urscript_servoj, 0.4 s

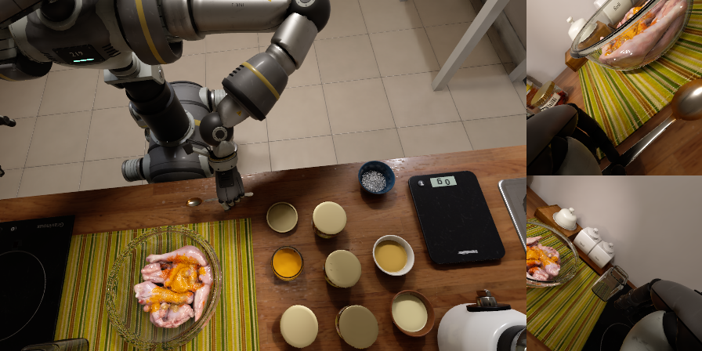R joints 140 36 -78 124 -88 100 -92, 471 -50 325, 0 0 -100, 100 0 0, 81, tips 13 -10 103, 18 89 104, 3 90 105, -11 90 102, -24 88 86. L joints -32 101 31 135 44 -56 73, 509 296 35, 2 1 -100, -100 -5 -2, 0, tips 15 -28 90, 16 -45 91, 6 -37 54, -8 -35 49, -18 -35 44. Torso joints 210. Camera 756 415 750, -39 -4 -92, 8 99 -7
servoj([2.4360, 0.6209, -1.3681, 2.1626, -1.5290, 1.7372, -1.6007]) # right
rq_move(0) # right
set_thumb([0.013, -0.010, 0.103]) # right
set_index([0.018, 0.089, 0.104]) # right
set_middle([0.003, 0.090, 0.105]) # right
set_ring([-0.011, 0.090, 0.102]) # right
set_little([-0.024, 0.088, 0.086]) # right
servoj([-0.5564, 1.7613, 0.5419, 2.3556, 0.7676, -0.9688, 1.2802]) # left
rq_move(254) # left
set_thumb([0.015, -0.028, 0.090]) # left
set_index([0.016, -0.045, 0.091]) # left
set_middle([0.006, -0.037, 0.054]) # left
set_ring([-0.008, -0.035, 0.049]) # left
set_little([-0.018, -0.035, 0.044]) # left
set_torso([0.210])

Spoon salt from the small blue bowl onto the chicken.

servoj([-0.3888, 1.6436, 0.5711, 2.3537, 0.9693, -1.0968, 1.0680]) # left
rq_move(255) # left
set_thumb([0.015, -0.032, 0.088]) # left
set_index([0.017, -0.043, 0.089]) # left
set_little([-0.018, -0.034, 0.044]) # left
